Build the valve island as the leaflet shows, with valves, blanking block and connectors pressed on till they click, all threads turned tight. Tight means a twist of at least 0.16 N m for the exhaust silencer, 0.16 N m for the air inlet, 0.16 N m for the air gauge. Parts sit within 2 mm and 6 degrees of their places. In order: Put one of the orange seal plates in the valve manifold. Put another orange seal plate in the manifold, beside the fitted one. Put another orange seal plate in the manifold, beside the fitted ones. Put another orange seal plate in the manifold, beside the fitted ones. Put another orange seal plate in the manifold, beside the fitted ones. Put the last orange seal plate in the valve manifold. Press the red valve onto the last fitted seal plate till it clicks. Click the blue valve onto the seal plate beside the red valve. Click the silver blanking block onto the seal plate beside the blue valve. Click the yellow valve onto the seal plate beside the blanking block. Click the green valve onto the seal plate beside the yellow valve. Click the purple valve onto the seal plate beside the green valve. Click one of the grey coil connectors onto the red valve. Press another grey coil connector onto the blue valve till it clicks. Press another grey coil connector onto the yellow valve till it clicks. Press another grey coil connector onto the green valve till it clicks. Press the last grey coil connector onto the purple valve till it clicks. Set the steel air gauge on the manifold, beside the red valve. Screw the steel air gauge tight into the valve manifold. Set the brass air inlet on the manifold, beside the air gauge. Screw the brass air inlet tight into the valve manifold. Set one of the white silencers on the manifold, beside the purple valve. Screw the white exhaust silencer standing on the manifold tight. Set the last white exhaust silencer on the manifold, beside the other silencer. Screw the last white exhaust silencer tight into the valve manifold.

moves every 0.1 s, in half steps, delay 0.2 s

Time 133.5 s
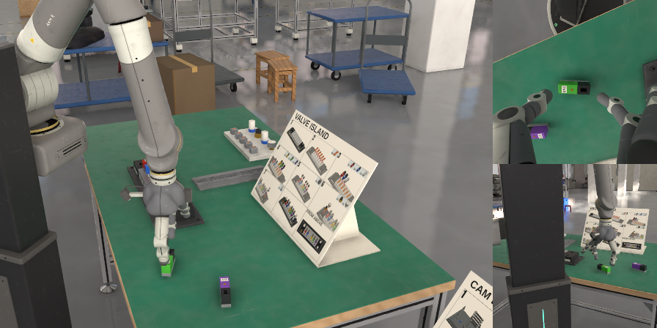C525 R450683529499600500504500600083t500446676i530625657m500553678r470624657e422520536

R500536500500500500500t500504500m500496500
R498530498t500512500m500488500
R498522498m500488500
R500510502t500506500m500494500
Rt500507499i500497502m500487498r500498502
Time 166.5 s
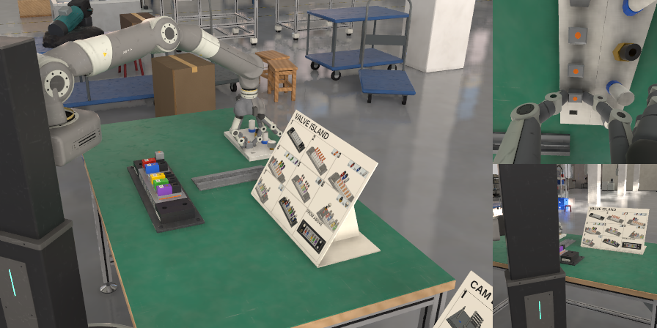C525 R502691710499600500593501537023t500476676i530624657m500523679r470624657e434581651

hold
Ri500497502r500497502
Ri500497502r500497502
hold
R500496500t500504499m500494498
R498480500t500507499i500495503m500490497r500495504
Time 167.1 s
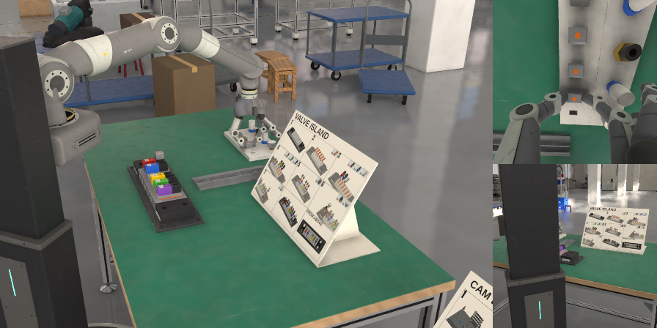C525 R501691711499600500593501537022t500476676i530616663m500521678r470617663e434581651

R495460497t500507498i500492505m500489496r500492505
R481448479i500492505m500490497r500492505
R467446462t500508497i500494504m500487495r500492505
R450454447t500517493i500496503m500474488
R440464439t500527488i500495503m500460478r500495503
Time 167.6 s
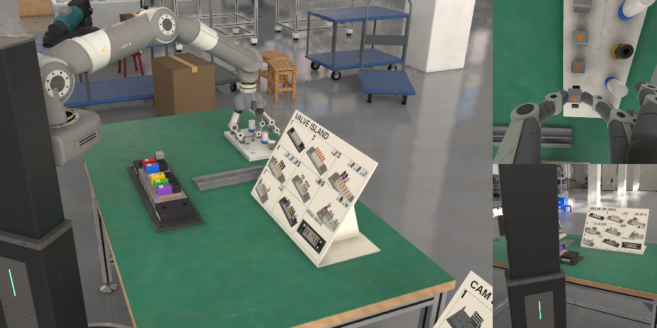C525 R501685710500600500593500537020t500477676i530610667m500521678r470610668e432572651

R432470430t500529486i500493504m500456475r500494503
R426472420i500492504r500493504
R418476413i500493504r500494503
R416480411r500495502
R414482414i500497502
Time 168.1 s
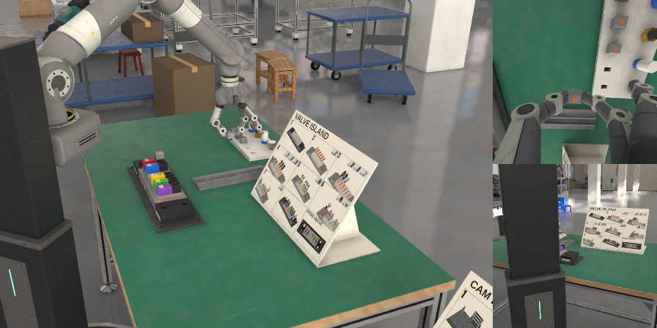C525 R483674691500600501593500537017t500479675i530600673m500519677r470600674e422542644

R416484413
R416486411
R416486411
R417486415
R418488421
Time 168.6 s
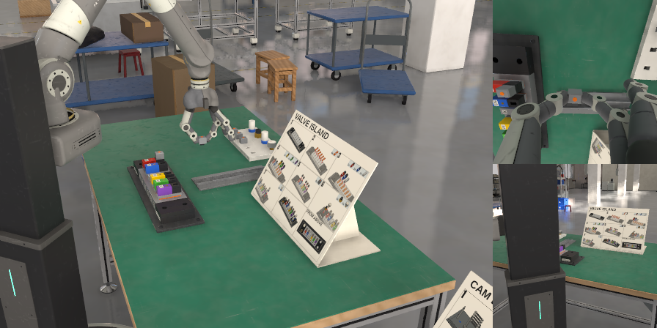C525 R459669666500600501593499537018t500479675i530596676m500520677r470595676e410522631

R422494432
R432498449
R444506465
R459516478
R477524488
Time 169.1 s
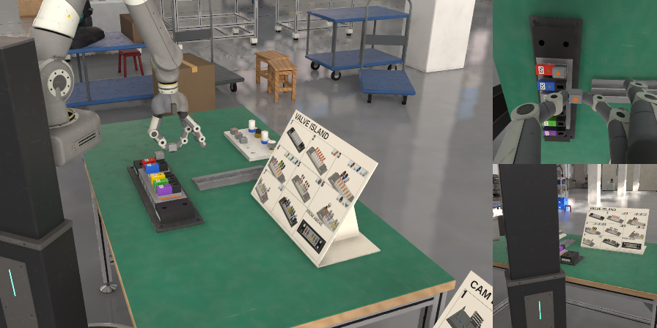C525 R439666648500600501593500537018t500479675i530595676m500520678r470595676e400510619

R491528496
R498522500
hold
hold
hold
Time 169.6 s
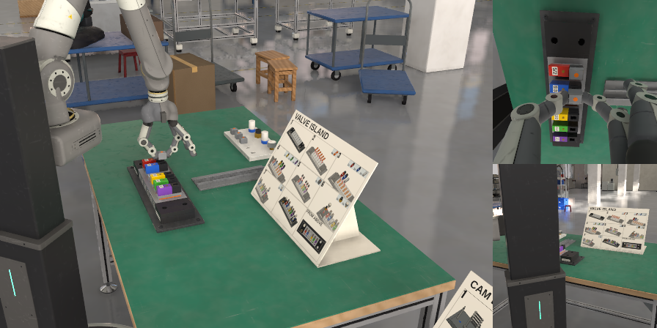C525 R432672643499600500593501537019t500479675i530595676m500520678r470595676e401512621

hold
hold
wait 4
R498502498503500493500
R498502498504500489500
R498504498
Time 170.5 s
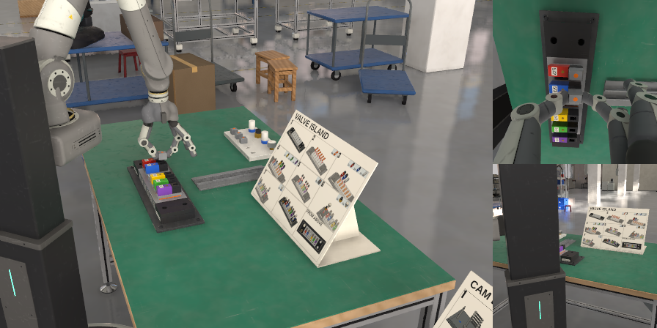C525 R432672643499600500593501537019t500479675i530595676m500520678r470595676e401512621

R500510498
R502512500
R500510500
R498506500
hold
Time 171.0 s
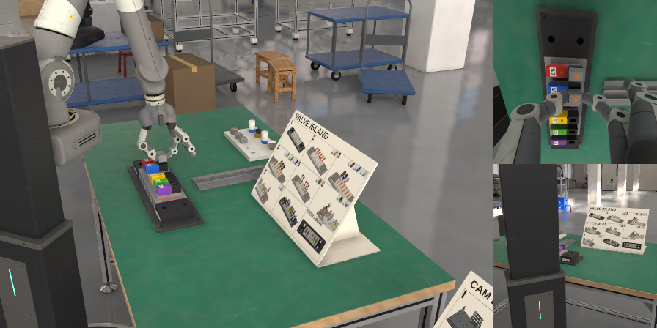C525 R431674643504600502593496537019t500478675i530595676m500520678r470595676e401512623

hold
R500504500
hold
hold
hold
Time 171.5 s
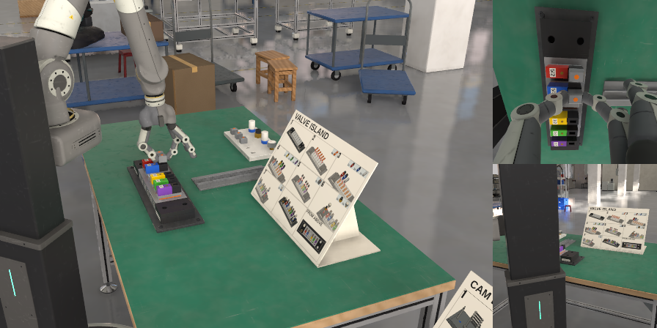C525 R431675643504600502593495537019t500478675i530595676m500520677r470595676e401513623

hold
hold
hold
hold
hold
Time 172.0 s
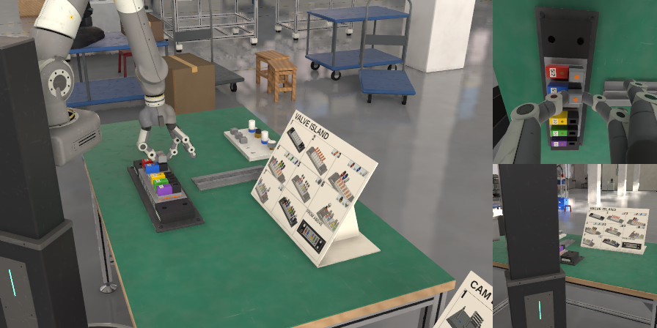C525 R431675643504600502593495537019t500478675i530595676m500520677r470595676e401513623

R500508500
R500512500
R500516500
R498518500t500526488i500499500m500459478r500499501
R498512500t500512496m500480493
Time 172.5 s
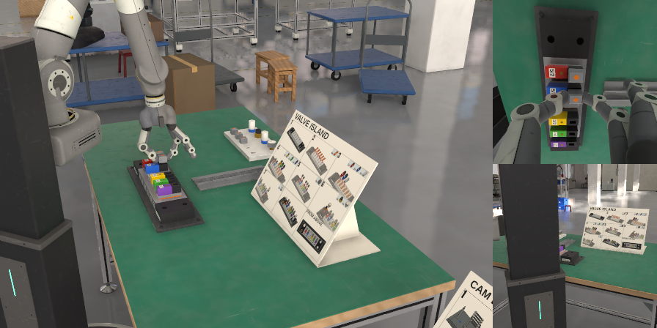C525 R431675643504600502593495537019t500478675i530595676m500520677r470595676e402513623

R500508500t500499500i500501500m500499500r500500499
R500502500t500498500i500501500m500501500r500500499
R498502498502500498500t500496501m500501500
Rt500496500m500502499r500501500
Rt500493501i500511494m500504500r500512495
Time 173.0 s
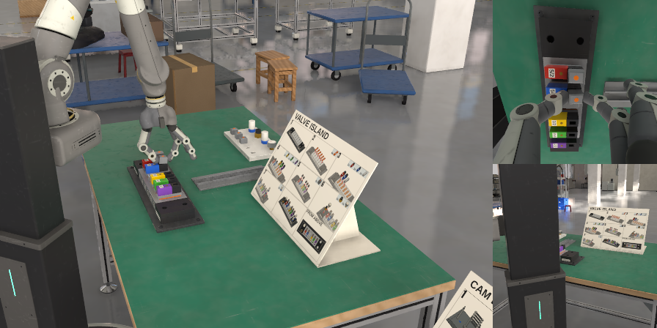C525 R432676643504600501593496537023t500477675i530596676m500523678r470594676e402513624

Rt500492501i500517490m500504500r500516492
Rt500491502i500517490r500520488
Rt500491502i500516489m500501500r500517488
R498502500t500491502i500513490r500513491
R502498500497500507500t500491502i500509492r500508494
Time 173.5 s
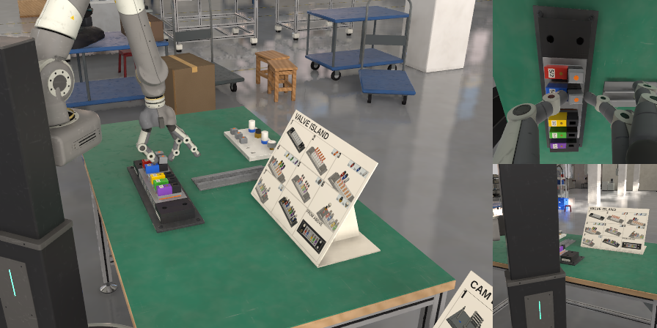C525 R431676643505600502593495537030t500474674i530608670m500527678r470607670e402513623

R504494501493500516500t500491502i500505495
R507496503492500518500t500499501i500503497r500502498
R507498503494500518500t500504500
R502500502496500511500t500505499
Rr500503497
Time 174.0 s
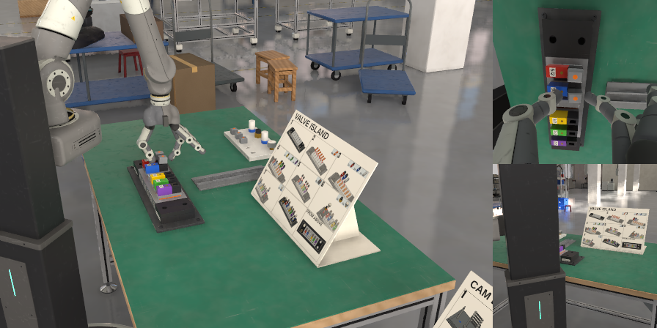C525 R432675644496600498593505537040t500465677i530623658m500528678r470624658e405514623

hold
Rt500504500m500497500r500503497
Rt500512500m500488500
Rt500512500
Rt500507498i500499502m500491497r500502498
